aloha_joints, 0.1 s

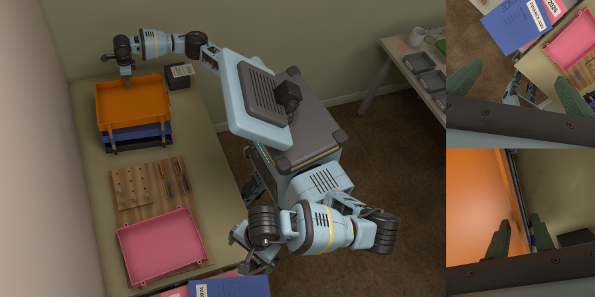R joints 70 77 -51 69 82 -93 1, 412 -659 217, 0 1 -100, -21 -98 -1, 32. L joints 9 136 27 95 139 -100 50, 358 371 569, 1 -1 -100, 45 -89 1, 110. Torso joints 490. Base. Camera 649 627 1611, -29 -47 -83, -91 42 8
[0.159, 2.378, 0.480, 1.654, 2.421, -1.745, 0.876, 1.00, 1.229, 1.350, -0.895, 1.199, 1.430, -1.621, 0.011, 0.29, 0.490, 0.000, 0.000, 0.000]

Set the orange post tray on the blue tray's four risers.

[0.159, 2.377, 0.480, 1.654, 2.421, -1.745, 0.876, 1.00, 1.199, 1.348, -0.900, 1.197, 1.437, -1.584, 0.011, 0.29, 0.490, 0.000, 0.000, 0.000]
